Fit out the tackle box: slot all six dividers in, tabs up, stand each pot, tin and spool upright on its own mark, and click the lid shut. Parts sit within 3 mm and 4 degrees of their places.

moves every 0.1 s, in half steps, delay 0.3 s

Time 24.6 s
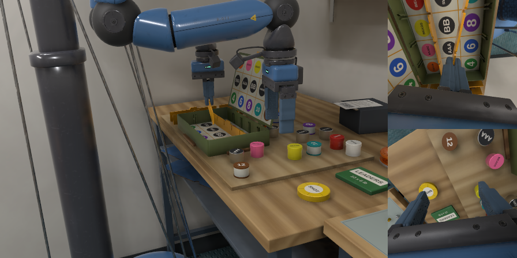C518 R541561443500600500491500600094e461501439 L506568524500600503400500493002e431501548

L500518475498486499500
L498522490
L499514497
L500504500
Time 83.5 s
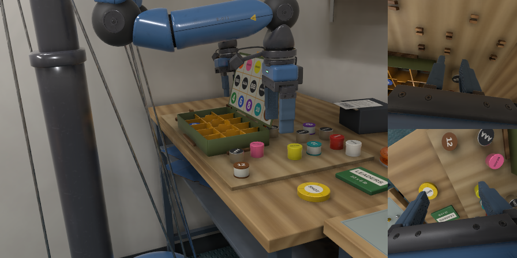C518 R541561443500600500491500600094e461501439 L531573570504599484596500528030e454503546

L575500431509498500500
L567498420509496500500
L559498414510496503500
L552498410510496503500
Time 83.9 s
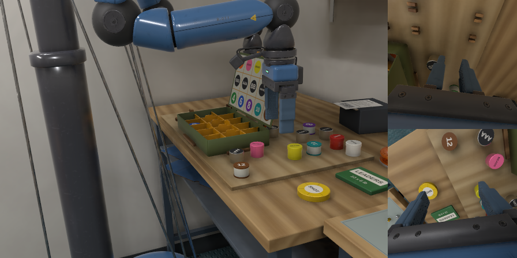C518 R541561443500600500491500600094e461501439 L548574565503599486596501527030e471500550

L547500407510496503500
L537506418510498503500
L527512433508498502500
L514518453504498500500
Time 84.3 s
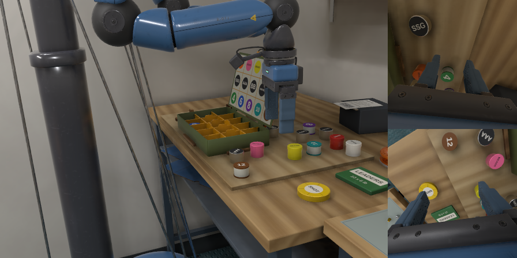C518 R541561443500600500491500600094e461501439 L563574543501600495595500530047e484495545

L501522476
L496518491500500500500
hold
hold
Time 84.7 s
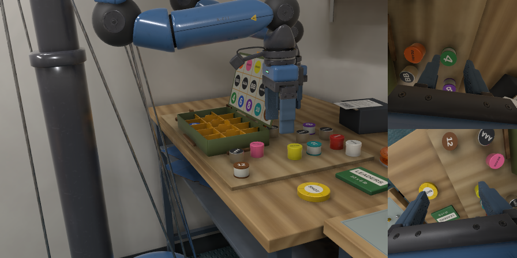C518 R541561443500600500491500600094e461501439 L568577530500600500595500532047e493490538

hold
hold
L498510499
L496520498
L496522498
